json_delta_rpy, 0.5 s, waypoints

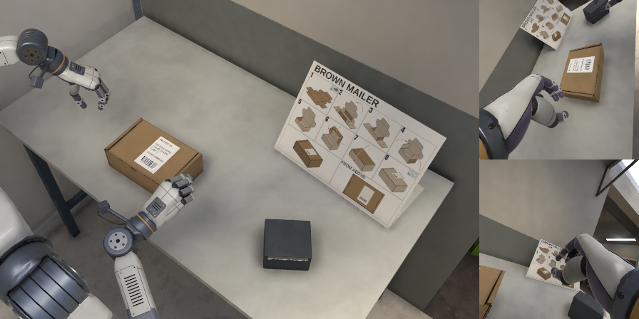R 492 -115 183, 88 1 -47, 46 -19 87, 7, tips 15 31 124, 16 63 126, 6 44 74, -10 40 66, -21 39 60. L 520 265 204, 0 0 -100, -67 74 0, 30, tips 15 -24 124, 23 -70 125, 6 -69 125, -10 -40 66, -22 -39 60. Base. Camera -1 -675 1219, 48 38 -79, 63 -78 0

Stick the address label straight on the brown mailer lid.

{"done": true}
